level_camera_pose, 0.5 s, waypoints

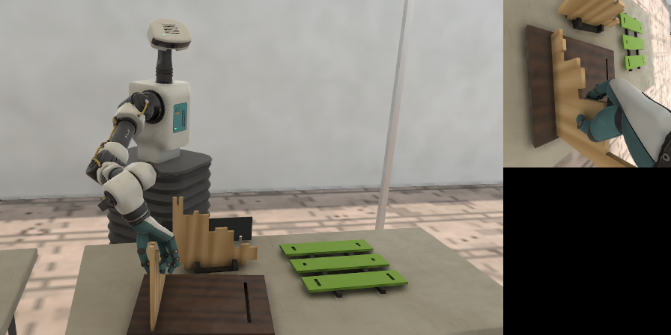R -219 598 1085, 9 91 -42, 65 26 71, 31, tips 22 40 121, 21 79 126, 4 91 126, -10 53 113, -27 90 109. Base. Camera 746, 1 28 96, 100 -5 0
R445649521509591458565526571031t500500500i500500500m500500500r500500500l500500500 B500500500

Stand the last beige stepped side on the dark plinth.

R445648521509590458565527571061t494470504i500506500m500493500r497531509
